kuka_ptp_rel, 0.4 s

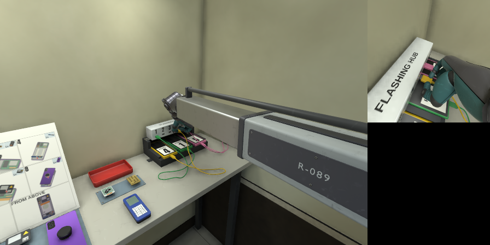R joints -5 87 306 -28 -66 98, 935 3 853, 33 22 -92, 21 -96 -16, 0, tips 19 35 104, 19 60 103, 7 32 70, -8 29 64, -17 31 57. Torso joints 594. Base. Camera 108 333 1253, 86 -37 -36, -40 -92 -1

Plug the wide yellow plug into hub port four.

PTP_REL {A1 -0.32, A2 -0.16, A3 1.7, A4 -1.31, A5 0.06, A6 1.20}
